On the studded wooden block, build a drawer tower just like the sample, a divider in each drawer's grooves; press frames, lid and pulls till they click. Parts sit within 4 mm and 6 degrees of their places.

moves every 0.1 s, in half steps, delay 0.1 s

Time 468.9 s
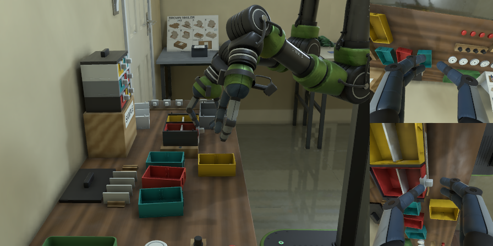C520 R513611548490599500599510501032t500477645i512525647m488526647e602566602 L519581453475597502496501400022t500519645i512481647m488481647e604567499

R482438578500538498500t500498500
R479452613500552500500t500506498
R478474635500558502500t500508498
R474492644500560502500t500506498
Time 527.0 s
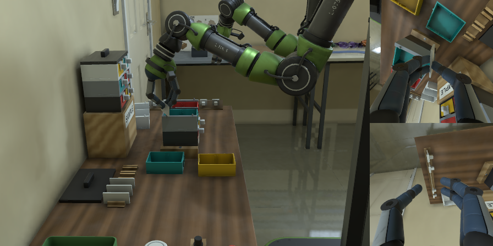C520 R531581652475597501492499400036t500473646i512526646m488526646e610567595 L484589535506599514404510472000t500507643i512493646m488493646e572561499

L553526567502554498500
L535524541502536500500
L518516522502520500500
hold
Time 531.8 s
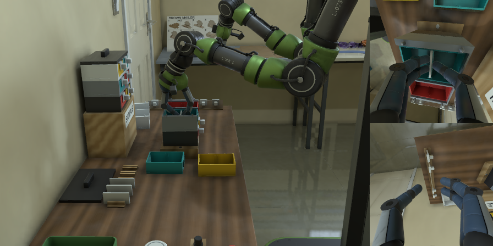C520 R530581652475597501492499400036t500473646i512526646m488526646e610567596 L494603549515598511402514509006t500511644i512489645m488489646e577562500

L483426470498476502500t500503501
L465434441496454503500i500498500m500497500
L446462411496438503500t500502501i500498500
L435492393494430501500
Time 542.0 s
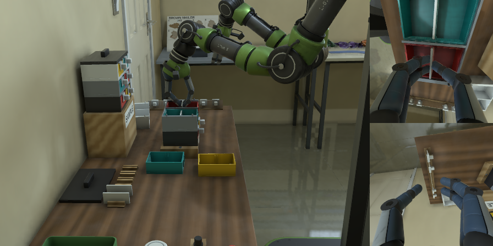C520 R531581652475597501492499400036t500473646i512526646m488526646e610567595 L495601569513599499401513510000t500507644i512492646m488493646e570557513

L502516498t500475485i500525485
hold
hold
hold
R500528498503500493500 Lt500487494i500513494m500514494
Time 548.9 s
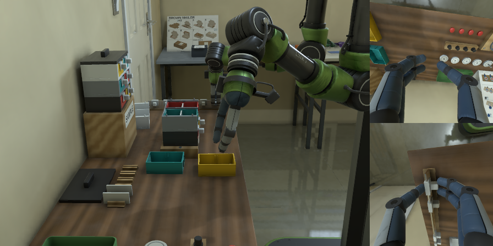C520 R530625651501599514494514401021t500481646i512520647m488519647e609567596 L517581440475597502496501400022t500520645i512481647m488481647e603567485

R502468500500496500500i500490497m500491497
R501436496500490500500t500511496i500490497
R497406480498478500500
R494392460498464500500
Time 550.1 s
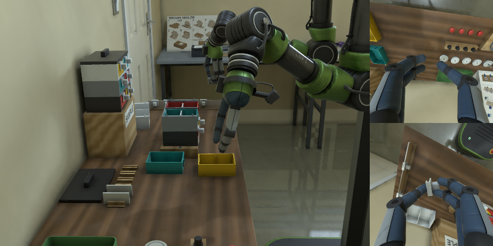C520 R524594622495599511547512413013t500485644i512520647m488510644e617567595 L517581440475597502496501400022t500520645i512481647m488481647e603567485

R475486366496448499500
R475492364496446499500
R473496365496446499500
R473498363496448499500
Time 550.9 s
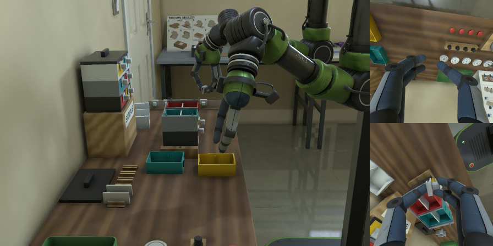C520 R515591580492600505587509452013t500486644i512521647m488511644e612567596 L517581440475597502496501400022t500520645i512481647m488481647e603567485

R473500365498448498500
R476504368498448498500
R478516384498452498500i500480492
R484528407498460498500
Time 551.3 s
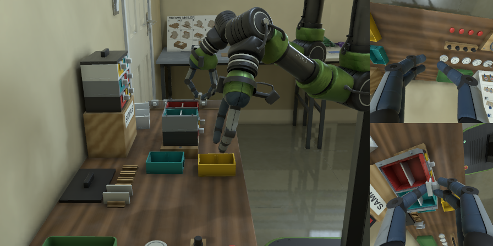C520 R511591558492600503597508479013t500485644i512520647m488511644e604567592 L517581440475597502496501400022t500520645i512481647m488481647e603567485

R489526441498472498500
hold
hold
hold
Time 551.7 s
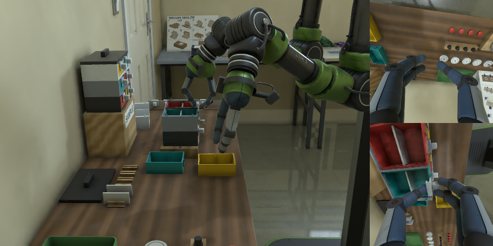C520 R509595549493600501600507494013t500485644i512520647m488511644e601566590 L517581440475597502496501400022t500520645i512481647m488481647e603567485

Rm500500501
hold
R502500502498502500500
R500500502493504497500
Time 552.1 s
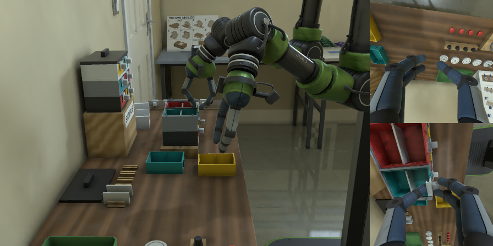C520 R509595549493600501600507494013t500485644i512520647m488511645e601566590 L517581440475597502496501400022t500520645i512481647m488481647e603567485

R500502502489504496500
R501502504485506492500
R501504504485506492500
R501508504487506494500
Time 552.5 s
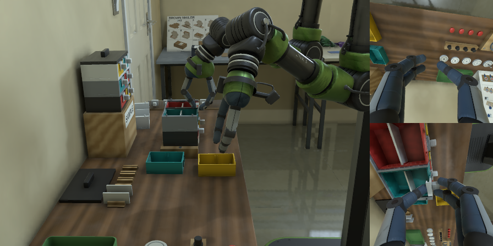C520 R509596549496600495600504491013t500485644i512520647m488511645e600566590 L517581440475597502496501400022t500520645i512481647m488481647e603567485

R500512502
R501510504
R501508506502500500500
R500504502516500500500
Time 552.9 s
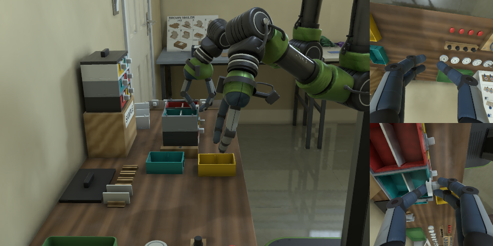C520 R508597549498600491599501489013t500485644i512520647m488511645e601566590 L517581440475597502496501400022t500520645i512481647m488481647e603567485

R501504496528500498500t500512496i500479491
R501504492528500498500
R501504494518500499500
hold
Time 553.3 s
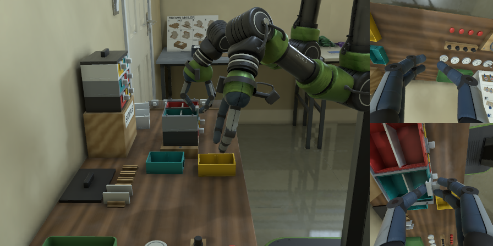C520 R508598549499600503599501489013t500485644i512520647m488510645e598566588 L517581440475597502496501400022t500520645i512481647m488481647e603567485

hold
R502500502
hold
Rm500501500
hold
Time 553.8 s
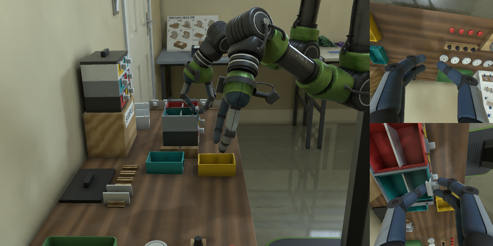C520 R508599548499600505599502489013t500485644i512520647m488510645e597566588 L517581440475597502496501400022t500520645i512481647m488481647e603567485

hold
R500502500
R500504500
R500510500m500502501
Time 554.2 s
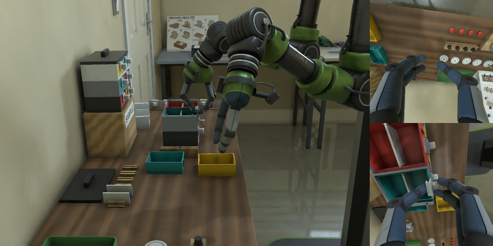C520 R508599548499600505599502489013t500485644i512520647m488511644e597566588 L517581440475597502496501400022t500520645i512481647m488481647e603567485

R500514502
R502516502
R502516502
R502512502
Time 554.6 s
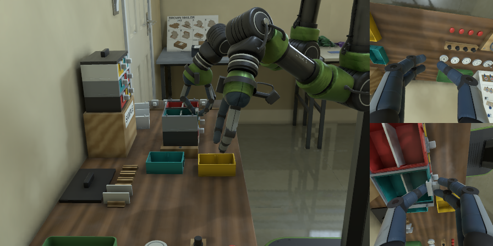C520 R508601548499600505599502489013t500486644i512521647m488511645e598566588 L517581440475597502496501400022t500520645i512481647m488481647e603567485

hold
hold
hold
Rt500510497i500509501
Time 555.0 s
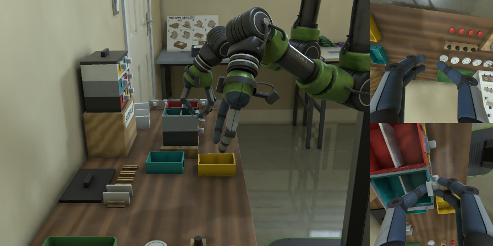C520 R508602548499600505599502489013t500486644i512521647m488511645e598566588 L517581440475597502496501400022t500520645i512481647m488481647e603567485

Ri500512502
Ri500512502m500500501
Rt500505498i500513501m501496499
Rt500502499i500512500m501494498
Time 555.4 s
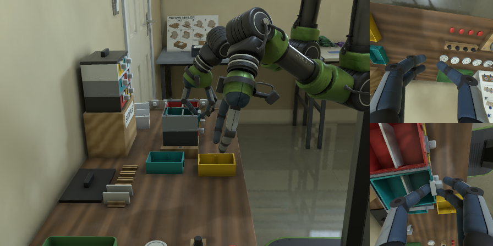C520 R508602548499600505599502489015t500492643i512533649m488516646e598566588 L517581440475597502496501400022t500520645i512481647m488481647e603567485

Ri500510499m501494498
Ri500509499m501494498
hold
hold
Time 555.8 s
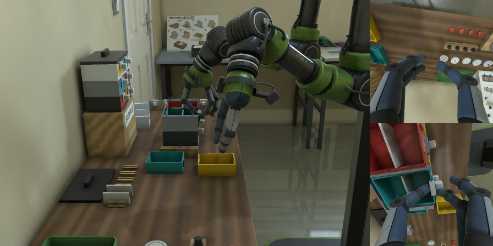C520 R508602548499600505599502489022t500491643i512545648m488514646e598566588 L517581440475597502496501400022t500520645i512481647m488481647e603567485

hold
Rt500502499i500503499m500496499
Rt500501500i500501500m500499500
R502498500t500499500m500501500
Ri500497500
R502496500i500495500
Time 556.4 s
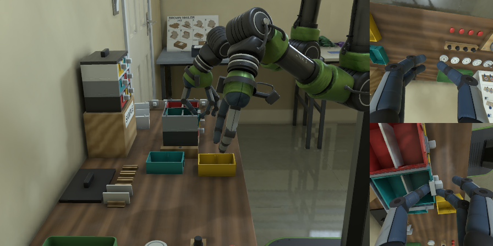C520 R508602548499600505599502489025t500490643i512548648m488515646e598566588 L517581440475597502496501400022t500520645i512481647m488481647e603567485

Ri500493500
R500494502i500493500
R500484502i500493500
R504474501i500493500
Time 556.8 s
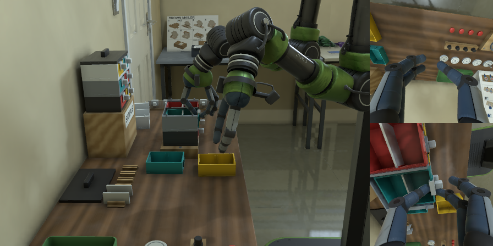C520 R508602548499600505599502489022t500489643i512541648m488516646e598566588 L517581440475597502496501400022t500520645i512481647m488481647e603567485

R516470500497496507500i500493500
R528472500494492511500i500493500
R534482499i500493500
R532490499i500492500
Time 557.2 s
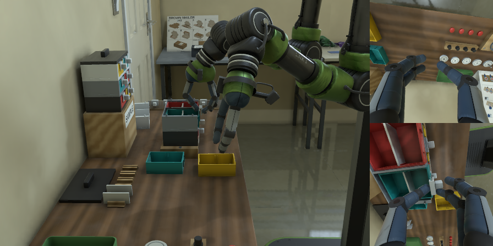C520 R510597548495600503600505491018t500489643i512533648m488516646e600566589 L517581439475597502496501400022t500520645i512481647m488481647e603567485

R522504501i500492499
R512514502i500493499
R504520501i500494499
R500522500i500493499
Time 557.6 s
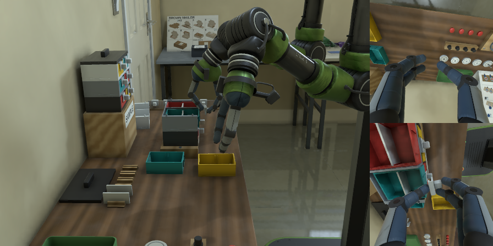C520 R513598548494600502600506493016t500489643i512527648m488516646e604567591 L517581440475597502496501400022t500520645i512481647m488481647e603567485

R498524500
R498522502t500502499i500493499
R498516502i500493499
R500510502t500503499i500492498
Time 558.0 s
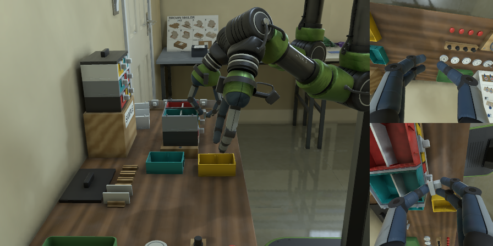C520 R513602548494600502600506493015t500489643i512526648m488516646e604567591 L517581440475597502496501400022t500520645i512481647m488481647e603567485

Rt500502500
Ri500491498
Ri500490498
Ri500489497
Ri500488497
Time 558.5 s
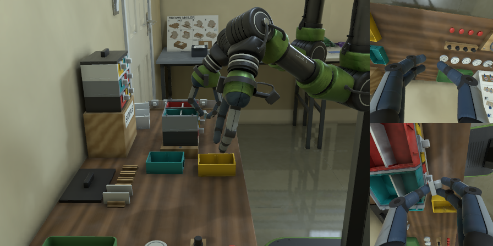C520 R513602548493600502599507493014t500491643i512527648m488516646e604567592 L517581440475597502496501400022t500520645i512481647m488481647e603567485

Rt500500501m500499500
Ri500487497
Ri500486496
hold
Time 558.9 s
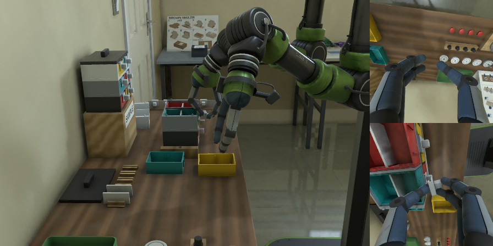C520 R513602548493600502599507493014t500490643i512526648m488516646e604567592 L518581440475597502496501400022t500520645i512481647m488481647e603567485

Ri500486496
Ri500485496
Ri500485495
Ri500484495
hold
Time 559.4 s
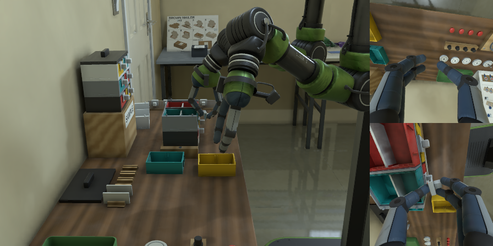C520 R513602548493600502599507493014t500490643i512526648m488516646e604567592 L518581440475597502496501400022t500520645i512481647m488481647e603567485

Ri500484495
Rt500500499i500483495
hold
Ri500482494
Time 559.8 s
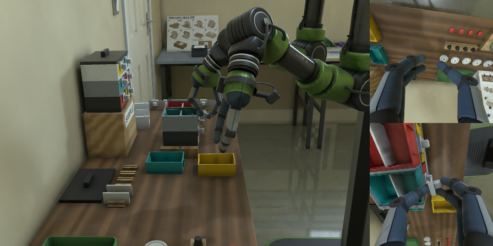C520 R513602548493600502599507493014t500490643i512525648m488516646e604567592 L518581440475597502496501400022t500520645i512481647m488481647e603567485

hold
Ri500482494
hold
Ri500482494
hold
Rt500501501i500481494
hold
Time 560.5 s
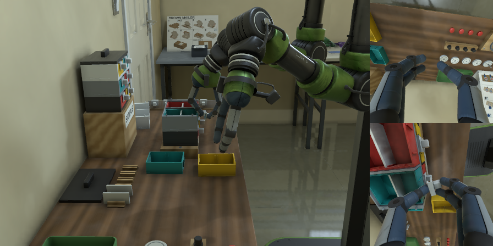C520 R513602548494600502600507493014t500489643i512525647m488515646e604567592 L518581440475597502496501400022t500520645i512481647m488481647e603567485

hold
hold
Rt500502500
Ri500480494
